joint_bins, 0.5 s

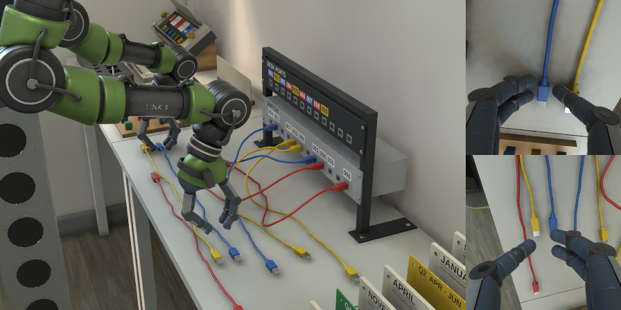R joints -4 -30 107 1 -106 5, 219 -213 886, 18 -2 -98, 98 0 18, 18, tips 0 -18 145, 12 17 147, -12 17 147. L joints 19 -14 83 -16 -103 -15, 254 322 818, 4 10 -99, -100 0 -4, 22, tips 0 20 145, 12 -19 146, -12 -19 146. Torso joints 834. Base. Camera -114 -1194 1527, 32 84 -43, 93 -37 -3

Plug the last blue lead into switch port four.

128 128 128 128 128 128 37 128 128 128 128 128 128 128 128 128 128 128 127 128 128 128 23 128 123 128 128 133 128 128 133 128 128 128 128 128
